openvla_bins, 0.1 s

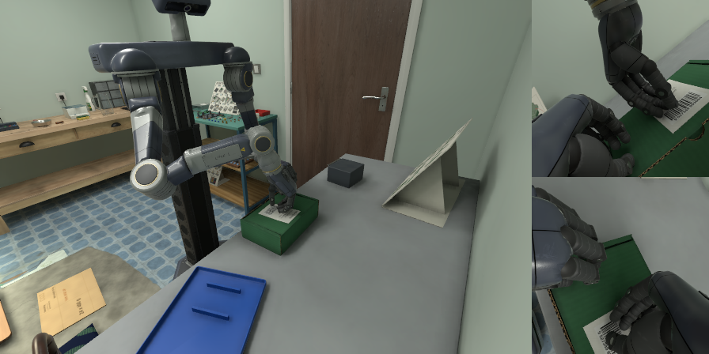R 36 87 812, -29 79 54, 95 28 10, 9, tips 15 34 125, 21 59 125, 4 57 125, -13 59 122, -27 62 109. L 63 51 881, 35 94 5, -55 16 82, 12, tips 15 -35 124, 21 -62 125, 5 -62 125, -12 -63 122, -27 -65 109. Base. Camera 1305, -5 -90 -44

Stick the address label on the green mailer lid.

134 130 123 128 128 128 37 128 128 128 128 128 128 128 128 128 128 128 128 128 128 128 128 128 128 128 128 128 106 128 130 128 128 128 128 128 128 128 128 128 128 128 128 128 128 128 128
